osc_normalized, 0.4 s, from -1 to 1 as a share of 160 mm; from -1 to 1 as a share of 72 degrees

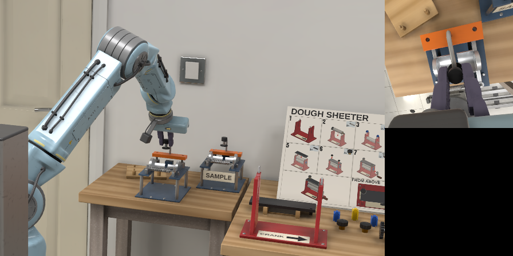R 672 -167 160, 47 0 -88, -1 -100 -1, 16. Camera -1117 -629 604, 96 20 -21, 22 -97 6

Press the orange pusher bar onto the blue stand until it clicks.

[-0.003, -0.003, -0.063, 0.000, 0.000, 0.000, 1.00]
